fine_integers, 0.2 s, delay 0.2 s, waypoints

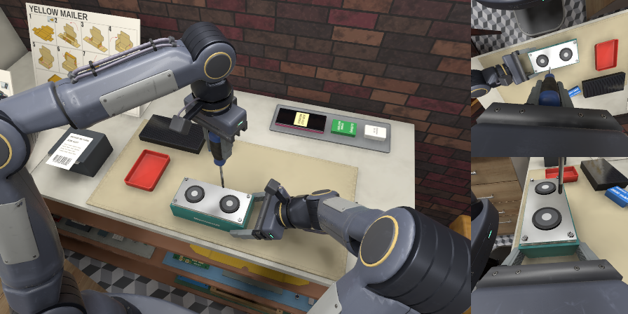R 411 -36 826, -4 81 -58, 100 4 0, 90. L 434 17 1043, 0 0 -100, 30 95 0, 29. Base. Camera 69 -184 1542, 56 25 -79, 37 -93 -4
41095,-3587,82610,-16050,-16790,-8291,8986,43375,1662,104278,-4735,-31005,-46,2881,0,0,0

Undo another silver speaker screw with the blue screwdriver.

41004,-3454,82478,-15942,-16784,-8259,7986,43341,-2388,104298,-2954,-31288,-84,37,18,-39,-6
